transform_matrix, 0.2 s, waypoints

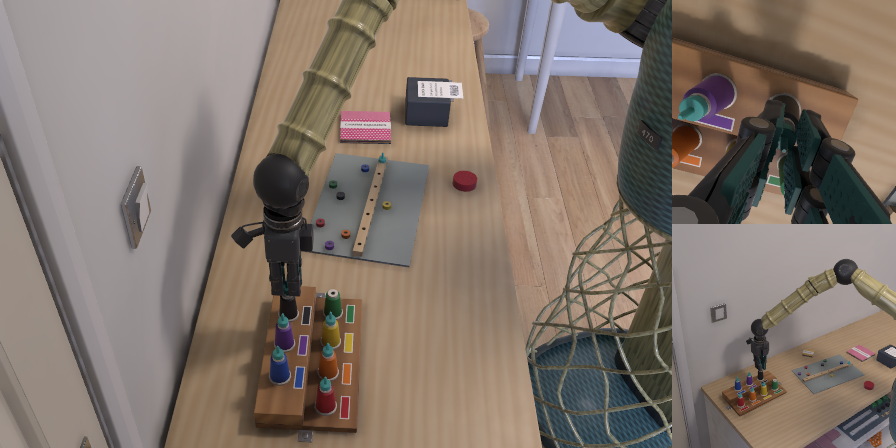R 869 -30 130, 0 -1 -100, -36 -93 0, 13. Base. Camera 1066 863 1080, -23 -71 -67, -95 31 0
matrix: 0.934 -0.358 0.004 0.869 -0.358 -0.934 -0.006 -0.030 0.006 0.005 -1.000 0.130; gripper: 0.013
base: 0.000 0.000 0.000

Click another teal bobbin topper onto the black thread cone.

matrix: 0.934 -0.358 0.003 0.869 -0.358 -0.934 -0.006 -0.030 0.005 0.005 -1.000 0.118; gripper: 0.000
